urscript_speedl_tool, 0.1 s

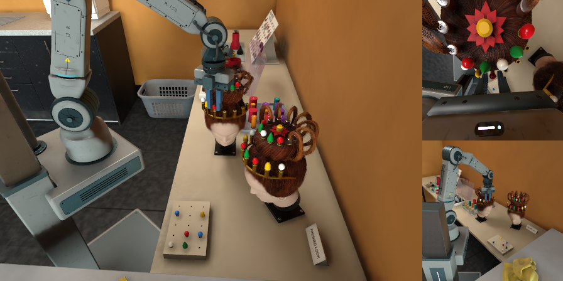R 1 436 749, 0 100 0, 90 0 -44, 21. Base. Camera 674, -1 61 79, 100 2 0

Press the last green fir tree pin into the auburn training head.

speedl(in_tool([-0.004, 0.002, -0.104, 0.00, 0.00, 0.00]), a=5)
rq_move(207)
set_base([0.000, 0.000, 0.00])
